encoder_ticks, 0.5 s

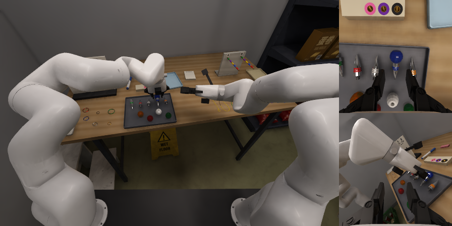R joints 44 8 -44 129 100 85 -98, 535 -83 182, 17 98 -3, 78 -16 -60, 47. L joints 24 22 5 98 -16 48 49, 625 69 76, 28 5 -96, 19 -98 1, 45. Camera -23 0 644, 66 0 -75, -1 -100 0
2552,2144,1549,3517,3188,3018,937,47,2316,2295,2102,3165,1863,2593,2603,45

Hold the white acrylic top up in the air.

2548,2142,1554,3516,3186,3014,739,47,2391,2267,2061,3139,1893,2747,2994,45
